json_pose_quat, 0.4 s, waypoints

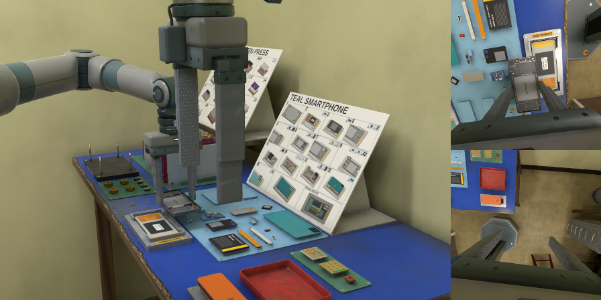R 389 -349 1119, 0 0 -100, 0 -100 0, 128. L 514 287 859, 1 1 -100, -100 -8 -1, 71. Base. Camera 219 -871 1285, 33 91 -25, 94 -35 -2
{"right": {"position": [0.389, -0.349, 1.119], "rotation": [0.001, -1.000, 0.000, 0.001], "gripper": 0.128}, "left": {"position": [0.514, 0.287, 0.859], "rotation": [0.006, -0.734, 0.680, 0.001], "gripper": 0.071}, "base": [0.000, 0.000, 0.000]}

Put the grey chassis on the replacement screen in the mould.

{"right": {"position": [0.389, -0.349, 1.118]}, "left": {"position": [0.454, 0.243, 0.844], "rotation": [0.000, -0.733, 0.680, 0.003], "gripper": 0.068}}
